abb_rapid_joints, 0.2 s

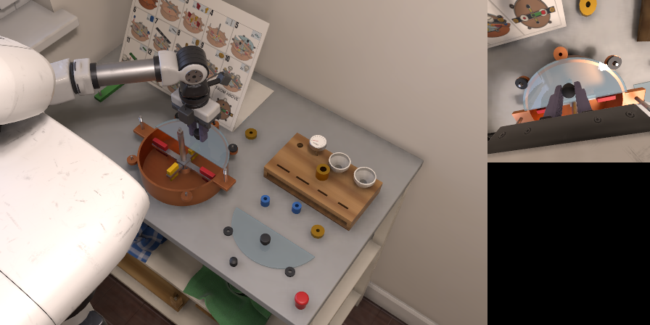R joints -74 88 92 117 93 89 138, 660 115 906, 0 0 -100, -1 -100 0, 23. Torso joints 673. Base. Camera 10 -496 1949, 49 36 -80, 59 -80 1
MoveAbsJ [-73.8,87.6,92.3,117.1,93.3,89.0,137.5], vmax, fine, tool0;
g_MoveTo 23.2;
Set_torso [673.0];
Set_base [0.0,0.0,0.0];

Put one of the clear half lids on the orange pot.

g_MoveTo 36.4;
